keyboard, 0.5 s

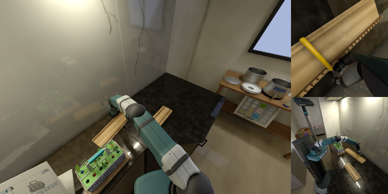R -253 795 664, 13 66 74, -51 68 -52, 12, tips 15 33 125, 24 61 126, 6 61 125. Base. Camera 820, 0 69 72, 100 0 0

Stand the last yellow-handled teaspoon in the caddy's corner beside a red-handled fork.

> a1 r2 s2
